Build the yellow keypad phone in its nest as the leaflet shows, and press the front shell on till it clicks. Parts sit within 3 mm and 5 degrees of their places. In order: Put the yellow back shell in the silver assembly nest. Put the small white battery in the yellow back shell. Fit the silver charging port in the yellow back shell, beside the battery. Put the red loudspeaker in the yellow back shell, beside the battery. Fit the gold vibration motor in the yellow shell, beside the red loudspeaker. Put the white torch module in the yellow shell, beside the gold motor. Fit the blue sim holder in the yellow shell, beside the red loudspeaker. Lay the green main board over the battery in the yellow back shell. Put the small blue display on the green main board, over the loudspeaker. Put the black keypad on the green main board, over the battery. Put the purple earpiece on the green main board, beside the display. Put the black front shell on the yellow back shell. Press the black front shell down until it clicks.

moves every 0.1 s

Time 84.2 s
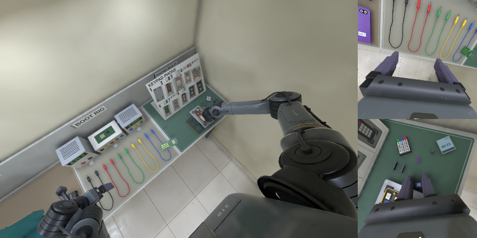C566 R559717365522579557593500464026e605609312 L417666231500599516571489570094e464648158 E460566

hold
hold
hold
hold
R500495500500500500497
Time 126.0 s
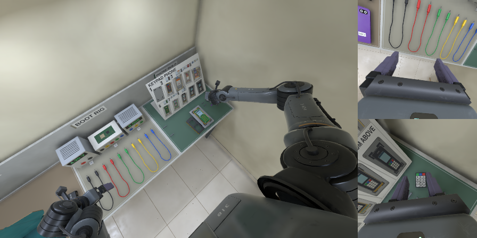C566 R561705392508577564599500487046e607601316 L417666231500599516571489570094e464648158 E460566

R505511508500510500500
R503509504
R502507502500502500500
R501506501
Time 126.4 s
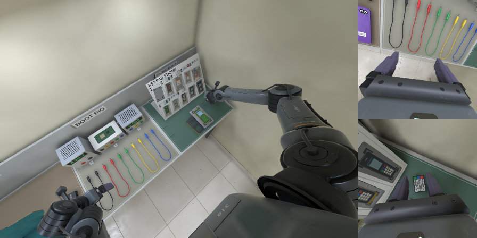C566 R562709394514577562597500477046e602605316 L417666231500599516571489570094e464648158 E460566

hold
hold
hold
hold
hold
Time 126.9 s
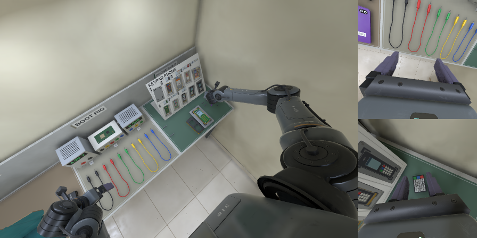C566 R562710395515577562597500477046e602606316 L417666231500599516571489570094e464648158 E460566

R500505500
R501510500
R500512499e492504501
R500512500
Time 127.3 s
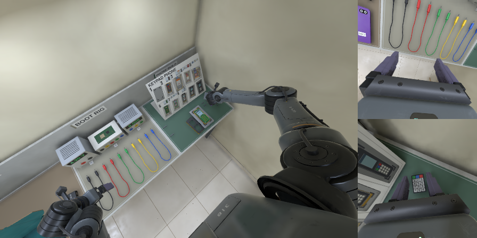C566 R562714394515577562597500477046e600607316 L417666231500599516571489570094e464648158 E460566

R500510501
R500509499
R500505499
R500502500
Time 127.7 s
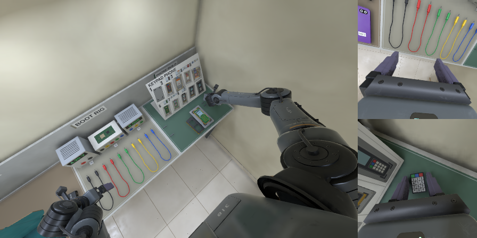C566 R562717394515577562597500477046e597609316 L417666231500599516571489570094e464648158 E460566

hold
R500500500
R499500500500499500489
hold
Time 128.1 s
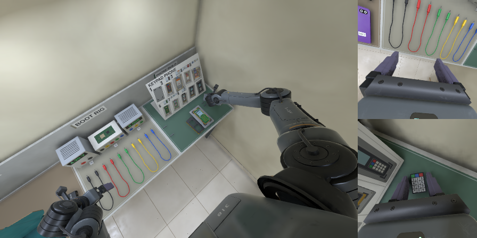C566 R562718394514577562597500478046e597609316 L417666231500599516571489570094e464648158 E460566

hold
hold
hold
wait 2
R501500500500500500497
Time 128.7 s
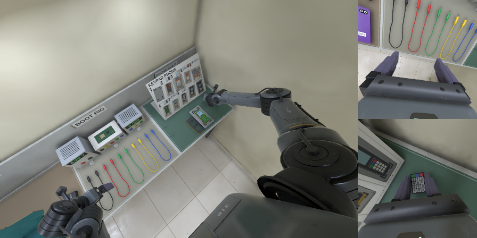C566 R562717395514577562598500478037e597609316 L417666231500599516571489570094e464648158 E460566

hold
R500500500
hold
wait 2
R500494500
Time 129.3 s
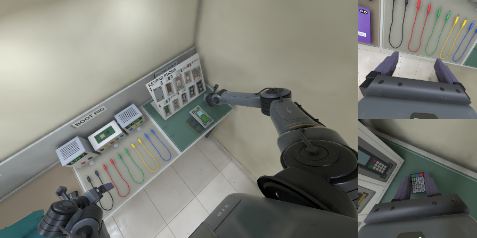C566 R562717395514577562598500478037e597609316 L417666231500599516571489570094e464648158 E460566

R500487500
R500475499
R499467496500498499500
R496471488500492500500
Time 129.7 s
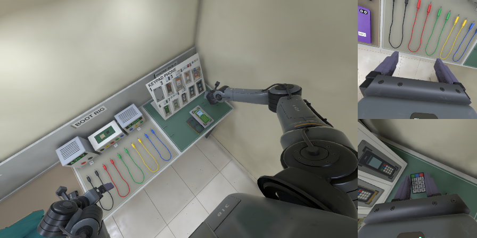C566 R562707394514577563598500479037e604603317 L417666231500599516571489570094e464648158 E460566

R492482478500486500500
R491493470500483500500
R490499469500481500500
R490501470500481500500
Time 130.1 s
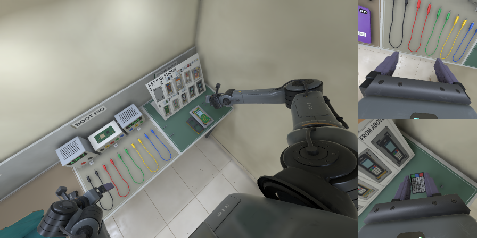C566 R558702382498577564600500503037e613595315 L417666231500599516571489570094e464648158 E460566

R490501470500481500500
R490501470500481500500
R491501470500481501500
R490501469500481501500
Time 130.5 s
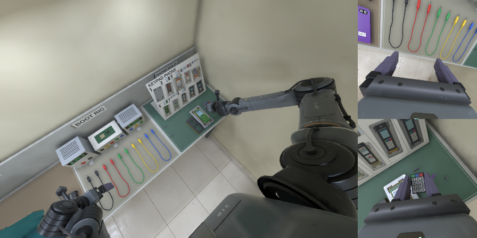C566 R554703370482577562596500529037e619591313 L417666231500599516571489570094e464648158 E460566

R490501470500482500500
R490502470500482500500
R490503470500482500500
R491508473500485500500
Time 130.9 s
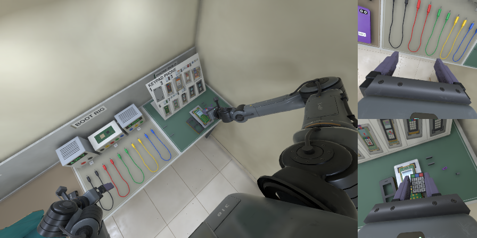C566 R549704355464577553582500557037e622589311 L417666231500599516571489570094e464648158 E460566

R493512478500490501500
R495511486500495501500
R498508493500498500500
R499507498
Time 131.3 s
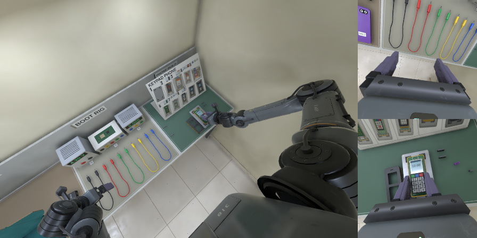C566 R547708349458576549576500565037e621592310 L417666231500599516571489570094e464648158 E460566

R499506500
R500503500
hold
hold
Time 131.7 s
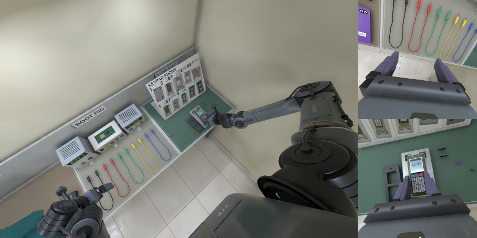C566 R547710348458576549576500565037e620594310 L417666231500599516571489570094e464648158 E460566

R500500500
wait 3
R500501500
R500503500499499501500
R500504500
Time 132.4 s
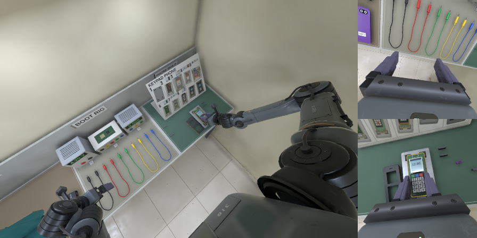C566 R547710348458576549576501565037e620594310 L417666231500599516571489570094e464648158 E460566

R500504500
hold
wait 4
R500500500500500500503
hold
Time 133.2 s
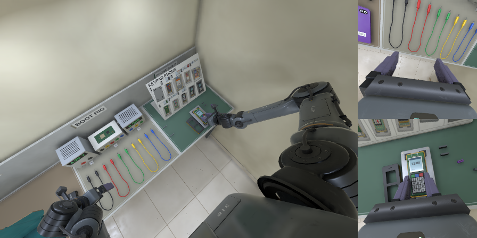C566 R547711348457576548576501565037e620595310 L417666231500599516571489570094e464648158 E460566

hold
hold
hold
hold
R500494500
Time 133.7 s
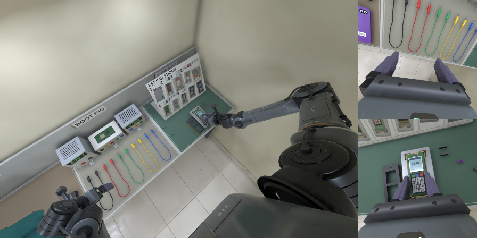C566 R547711348457577548576501565040e620595310 L417666231500599516571489570094e464648158 E460566

R500489500
R501487500
R500488500
R499492500
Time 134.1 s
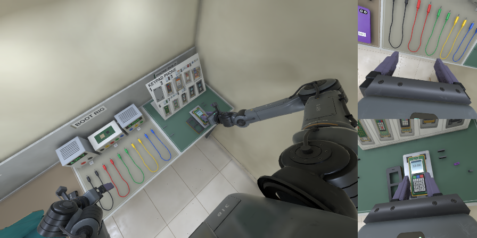C566 R547706348457576548576501565040e622591310 L417666231500599516571489570094e464648158 E460566

hold
hold
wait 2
R503500504500500500488
R506499509500499500500
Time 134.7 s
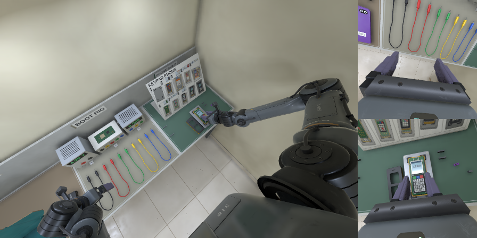C566 R548706349457576548576501565040e622590310 L417666231500599516571489570094e464648158 E460566

R510498518500497500500
R514498527500495499500
R519499535500493499500
R522500540500491500500
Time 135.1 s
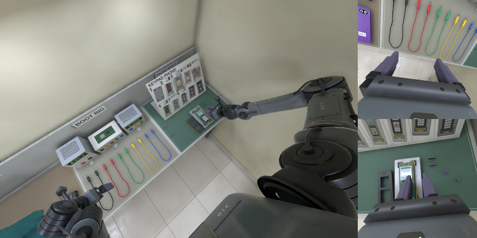C566 R554705360454577545571500571028e623588311 L417666231500599516571489570094e464648158 E460566

R523500540500491500500
R521501537500492499500
R516505529500494499500
R511509520500497500500
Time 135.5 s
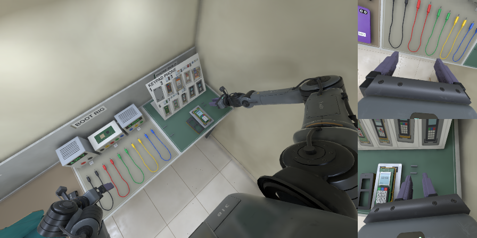C566 R563706376450577539562500579028e620589312 L417666231500599516571489570094e464648158 E460566

R505510511
R502508505
R501506502
R501505501
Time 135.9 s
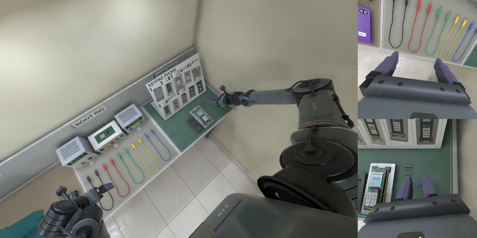C566 R564710379449577539561500579028e618593313 L417666231500599516571489570094e464648158 E460566

hold
hold
hold
hold
hold
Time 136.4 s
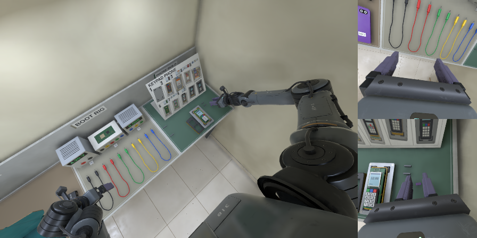C566 R564710379449577539561500579028e618594313 L417666231500599516571489570094e464648158 E460566

R500505499500500500496e495501503
R499509499e494505502
R498511499500501500500e494509500
R501512498
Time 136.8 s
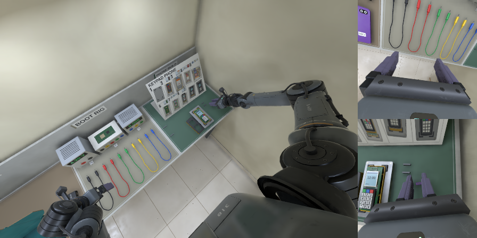C566 R564714379450577539561500579024e615596313 L417666231500599516571489570094e464648158 E460566

R500511499
R500509501
R499505501
hold
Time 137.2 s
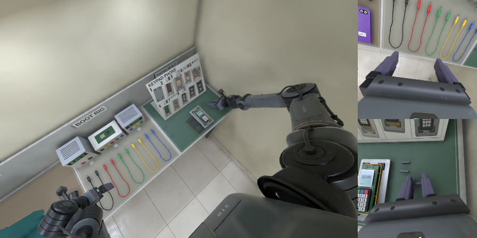C566 R564718379450577539562500579024e613599313 L417667231500599516571489570094e464648158 E460566

hold
R501500499500500500489
hold
R500500500
hold
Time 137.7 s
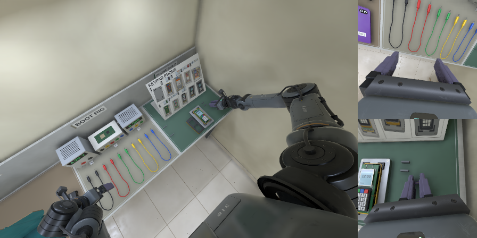C566 R564718378450577539562500579015e613599313 L417667231500599516571489570094e464648158 E460566

hold
hold
R500495500500500500497
R500489500
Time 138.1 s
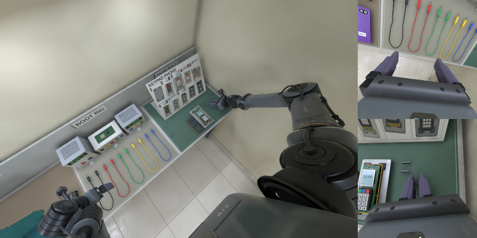C566 R564716378450577539562500579015e614598313 L417666231500599516571489570094e464648158 E460566

R500480500
R496473499500501500500
R484474493500503500500
R471480486500505500500
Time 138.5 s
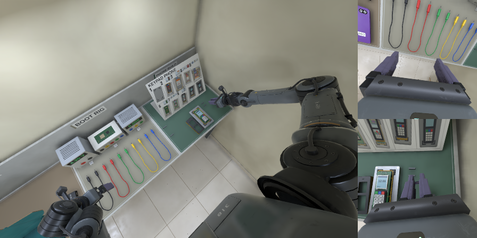C566 R558710377451577541564500577015e618594314 L416671232500599516571489570094e463652159 E460566

R461490481500507500500
R458498481500509500500
R458502481500509500500
R462504482500507500500
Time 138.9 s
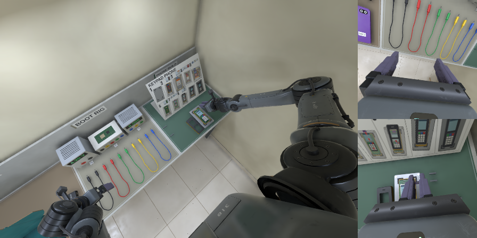C566 R541704368457577547573500568015e617592314 L417667231500599516571489570094e464648158 E460566

R471507486500505500500
R481510490499503500500
R490509495
R495507498500501500500
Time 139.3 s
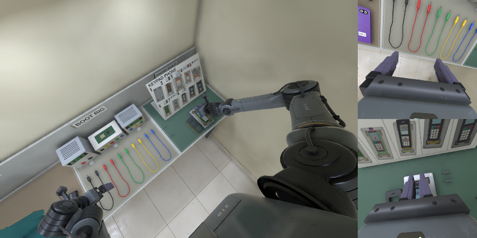C566 R534708364459577548576500565015e612597315 L417666231500599516571489570094e464648158 E460566

R499506499
R500505499
R500503500
hold
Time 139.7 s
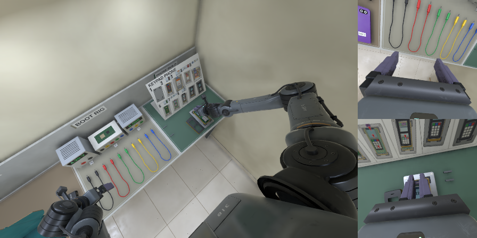C566 R533710364459577549576500564015e611599315 L417667231500599516571489570094e464648158 E460566

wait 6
R501501500
hold
R500502499
R500503499
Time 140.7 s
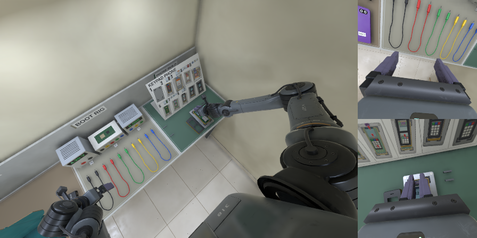C566 R534710364459577549576500564015e611599315 L417667231500599516571489570094e464648158 E460566

R500504500
R500503500
hold
hold
hold
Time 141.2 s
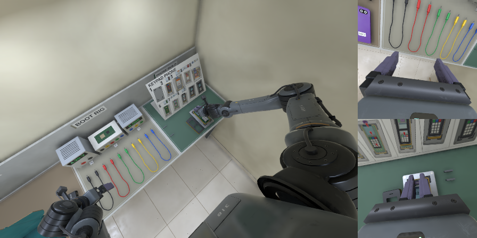C566 R534712364459577549576500564015e610600314 L417667231500599516571489570094e464648158 E460566

hold
R500500500500499500503
hold
hold
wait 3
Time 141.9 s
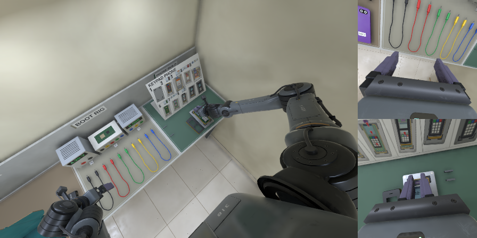C566 R534712364459577548576500565018e610600314 L417667231500599516571489570094e464648158 E460566

R500495500
R500489500
R500487501
R500488500
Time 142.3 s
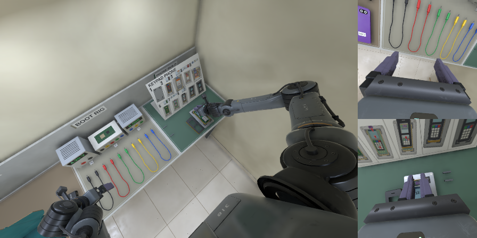C566 R534708364459577548576500565018e612598315 L417667231500599516571489570094e464648158 E460566

R500493500
hold
hold
hold
hold
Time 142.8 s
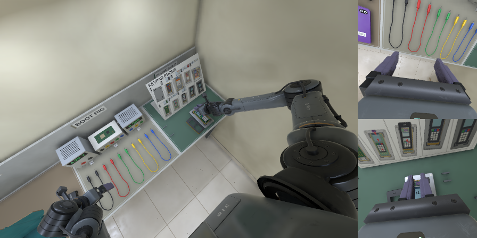C566 R534706364459577548576500565018e613596315 L417667231500599516571489570094e464648158 E460566

R498499495500500500510
R495499488
R491499477499499499500e499500501
R487500467498498498500e498500502
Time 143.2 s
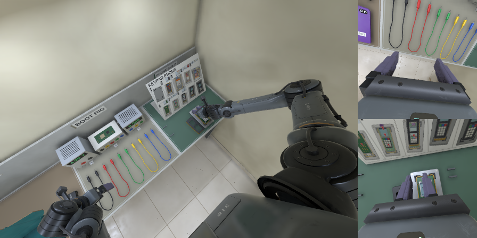C566 R531706357459578547575500566028e613596315 L417667231500599516571489570094e464648158 E460566

R483500460497497498500
R481502456497496498500
R484504461498497498500
R488507470498498498500
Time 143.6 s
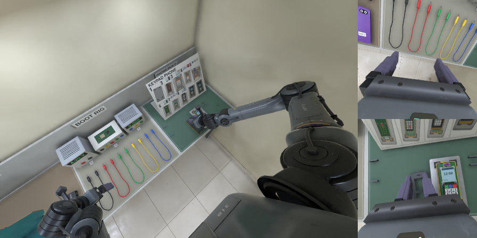C566 R524706339459581542572500569028e612598315 L417666231500599516571489570094e464648158 E460566

R493509483
R497509493
R499507498
R500506499
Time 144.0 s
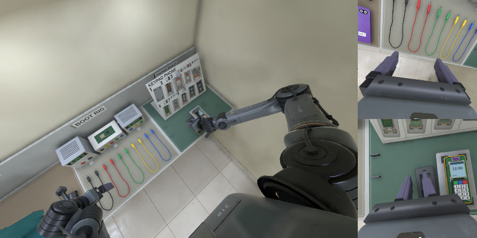C566 R522710336460582541572500570028e609602314 L417666231500599516571489570094e464648158 E460566

R500503500
hold
hold
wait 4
R500503500500500500491
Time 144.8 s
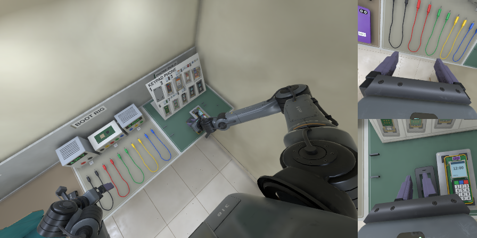C566 R522711336460582541572500570028e609602314 L417666231500599516571489570094e464648158 E460566

R499506500
R499509499
R499510498
R500509499
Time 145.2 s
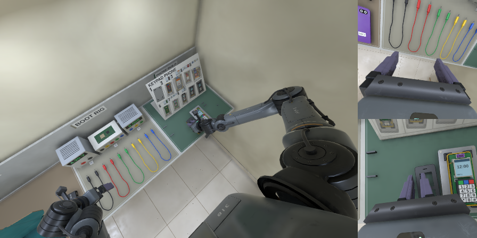C566 R522714336460582541572500570019e608605314 L417666231500599516571489570094e464648158 E460566

R500507500
hold
R500501500
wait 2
R500500500500500500490
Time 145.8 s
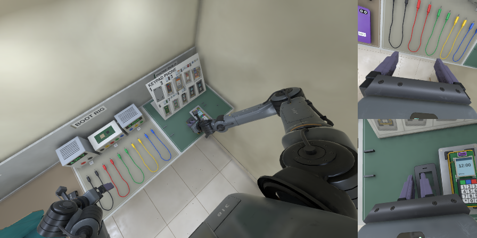C566 R522716336460582541572500570019e607606313 L417666231500599516571489570094e464648158 E460566

hold
hold
hold
hold
hold
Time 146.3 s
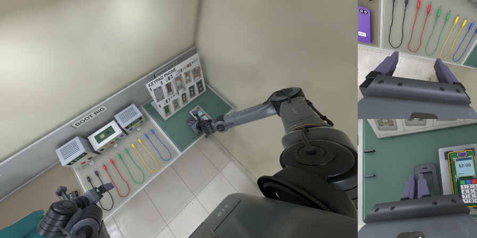C566 R522716336460582541572500570010e607606313 L417666231500599516571489570094e464648158 E460566

R500495500
R500488501
R502478504
R506472510500501500500
